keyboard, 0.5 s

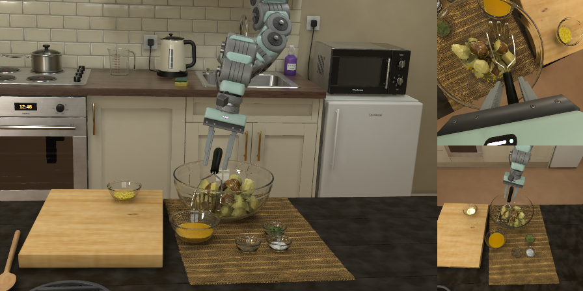R 12 509 1627, -18 97 -18, -98 -17 7, 42. Base. Camera 620, 1 27 96, 100 -4 0

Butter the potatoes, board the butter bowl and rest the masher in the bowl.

> d6 r39 w6 k1 j1
